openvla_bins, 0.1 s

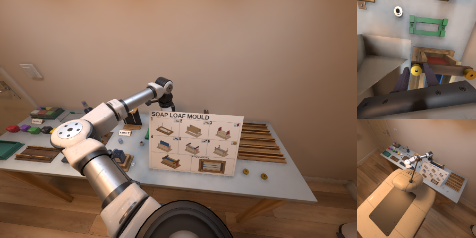R -66 15 709, -1 73 68, -24 -66 71, 36. Base. Camera 1487, 0 -73 -68

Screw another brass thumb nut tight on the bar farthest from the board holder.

128 128 128 128 95 97 84 128 128 128
